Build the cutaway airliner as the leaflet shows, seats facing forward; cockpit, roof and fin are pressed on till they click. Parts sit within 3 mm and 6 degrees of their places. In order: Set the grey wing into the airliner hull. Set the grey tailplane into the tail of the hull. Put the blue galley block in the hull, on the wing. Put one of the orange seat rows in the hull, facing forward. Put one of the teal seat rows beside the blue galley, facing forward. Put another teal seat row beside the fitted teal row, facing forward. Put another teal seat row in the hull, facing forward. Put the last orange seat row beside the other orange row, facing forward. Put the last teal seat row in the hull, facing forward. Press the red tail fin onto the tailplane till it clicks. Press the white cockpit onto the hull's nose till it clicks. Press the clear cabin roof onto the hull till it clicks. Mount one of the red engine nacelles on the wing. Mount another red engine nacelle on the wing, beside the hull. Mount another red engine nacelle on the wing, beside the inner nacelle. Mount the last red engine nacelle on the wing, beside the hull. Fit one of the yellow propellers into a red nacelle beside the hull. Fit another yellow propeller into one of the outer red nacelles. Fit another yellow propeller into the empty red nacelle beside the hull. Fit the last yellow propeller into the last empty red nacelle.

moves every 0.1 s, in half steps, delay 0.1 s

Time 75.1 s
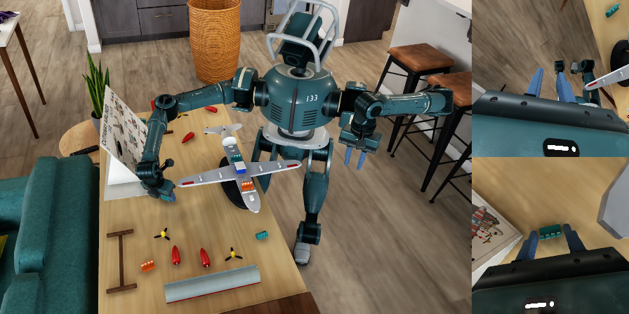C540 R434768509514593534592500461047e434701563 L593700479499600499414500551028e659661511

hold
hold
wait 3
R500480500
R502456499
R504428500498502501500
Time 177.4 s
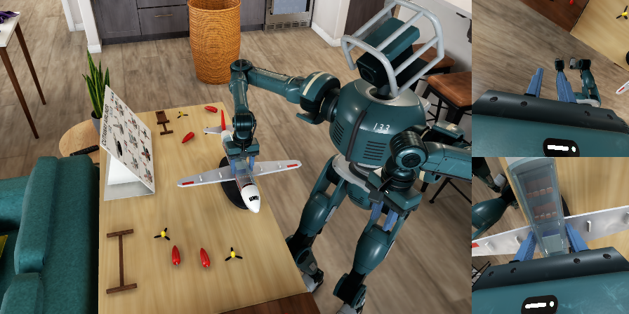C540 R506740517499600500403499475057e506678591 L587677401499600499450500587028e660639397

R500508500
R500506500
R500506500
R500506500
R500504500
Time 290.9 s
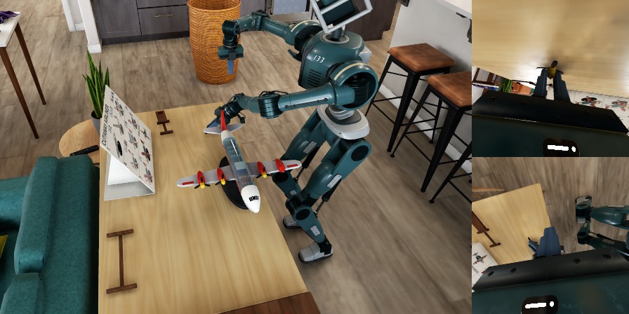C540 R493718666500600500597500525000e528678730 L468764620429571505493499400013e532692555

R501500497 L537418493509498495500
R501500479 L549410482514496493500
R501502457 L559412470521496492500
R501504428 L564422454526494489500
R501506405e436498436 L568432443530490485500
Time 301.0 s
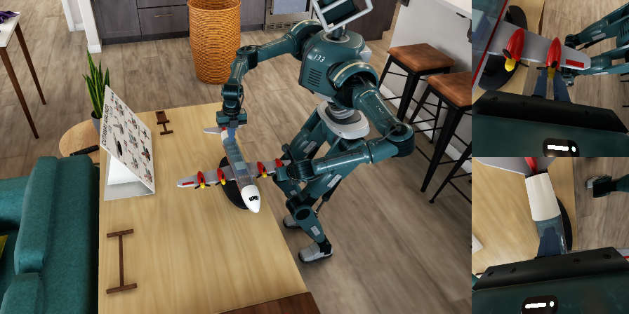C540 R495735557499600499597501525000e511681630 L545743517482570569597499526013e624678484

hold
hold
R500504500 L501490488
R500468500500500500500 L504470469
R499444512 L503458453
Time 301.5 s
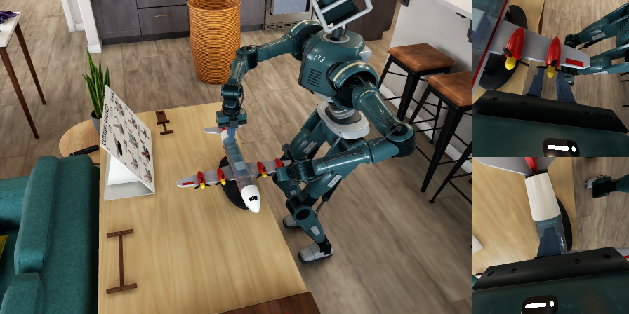C540 R495735557500600500597500525000e511681630 L545742516482570569597499526025e625678484

R494442532 L499456449
R486452556 L490456445
R478452572 L482450433
R476446582500500500540 L481444422500500500534
R478444585500500500540 L481442418
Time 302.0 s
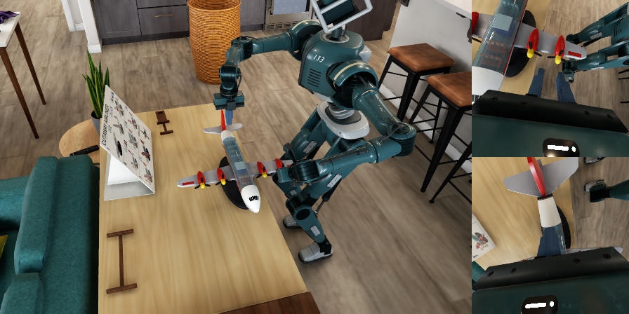C540 R492720569499600499597501525000e506675640 L544729500482570569597499526026e625677484

R480448580501500497540 L482446424
R482454570501500497540e488470564 L483452435
R486466552502500499539e494468546 L488464450
R489476537e497474530 L492476466
R494486523 L496486479
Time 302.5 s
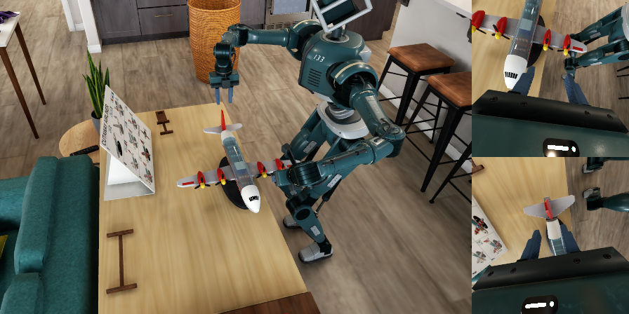C540 R487708586500600499597501525044e501668658 L540717483482570569597499526059e615677483

hold
L499500498500500500500
hold
hold
L500500500
hold
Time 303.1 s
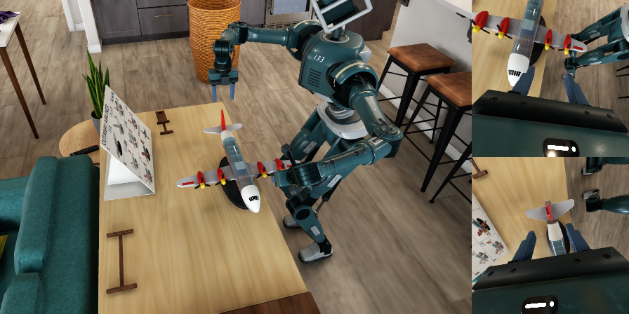C540 R487707588500600499597500525060e501666660 L540716482482570569597499526059e613678482

hold
R498502501 L500498500
hold
hold
hold
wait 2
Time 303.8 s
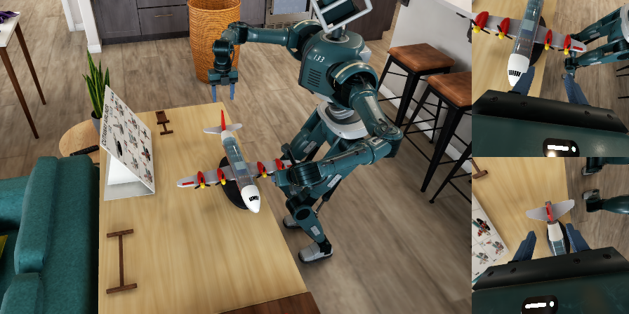C540 R487708588500600500597500525060e501667661 L540715482482570569597499526059e613677482

hold
hold
hold
hold
hold
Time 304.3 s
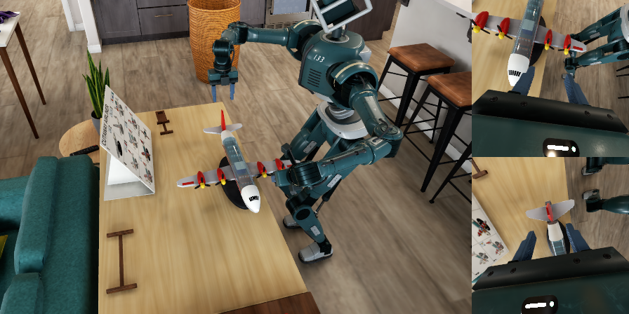C540 R487708588500600500597500525060e501667661 L540715482482570569597499526059e613677482

done
